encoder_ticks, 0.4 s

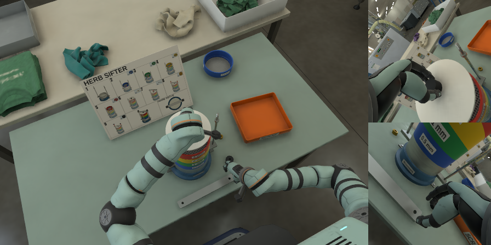R joints 31 39 -54 126 42 -105 98, 389 -106 57, 0 0 -100, 99 11 0, 41, tips 13 13 104, 18 66 105, 3 66 105. L joints 79 30 -44 97 87 -114 86, 538 3 316, 0 0 -100, -94 33 0, 24, tips 13 -21 104, 18 -57 105, 3 -58 105. Torso joints 255. Base. Camera 195 158 1062, 43 -17 -89, -43 -90 -3
2395,2489,1438,3486,2528,852,3159,41,13,13,104,18,66,105,3,66,105,2950,2390,1552,3152,3039,750,3028,24,13,-21,104,18,-57,105,3,-58,105,255,0,0,2048

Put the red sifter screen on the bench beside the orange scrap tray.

2395,2489,1438,3486,2528,852,3159,81,12,-21,97,18,102,95,3,96,99,2951,2391,1552,3152,3040,749,3029,9,13,-37,100,17,-45,102,4,-50,103,255,0,0,2048
